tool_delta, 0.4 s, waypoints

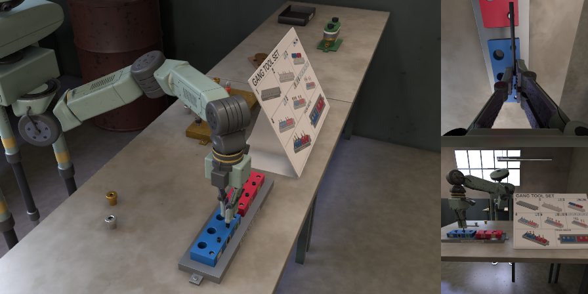R 9 669 729, 0 100 0, 88 0 -47, 4. Base. Camera 767, -1 56 83, 100 1 0

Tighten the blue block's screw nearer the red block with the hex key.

R500500506500500500496 B500500500
